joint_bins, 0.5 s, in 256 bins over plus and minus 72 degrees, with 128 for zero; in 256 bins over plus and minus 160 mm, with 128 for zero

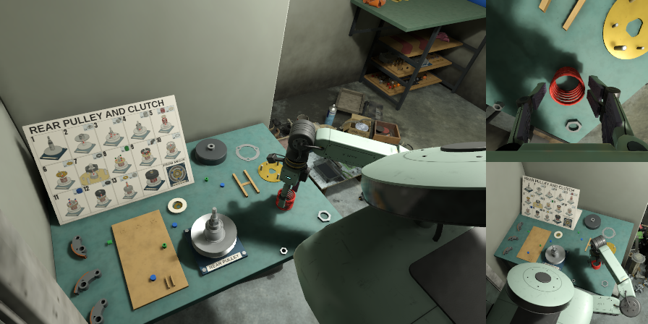R joints 87 101 -74 133 -70 94 14, 542 -103 901, -1 0 -100, 56 -83 0, 72. Torso joints 610. Base. Camera 51 379 1699, 60 -37 -71, -46 -88 7

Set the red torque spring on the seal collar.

129 127 127 129 126 127 129 113 128 128 128 128
